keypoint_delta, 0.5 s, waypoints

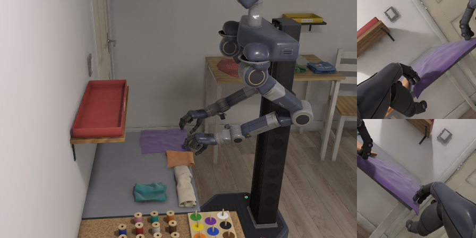R 49 940 1774, -54 83 -16, -79 -56 -25, 47, tips 15 15 124, 23 77 125, 6 78 125, -10 40 66, -21 39 60. L 69 941 1564, -56 83 7, 82 56 -10, 47, tips 15 -16 124, 24 -79 126, 6 -78 125, -10 -40 66, -22 -39 60. Base. Camera 942, 0 44 90, 100 0 0

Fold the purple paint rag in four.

R483501498494496499506505503t500506500i500496500m500496499r500500499l500500499 L482501498491493501509505499t500494500i500505500m500504500r500500500l501500500 B500500500
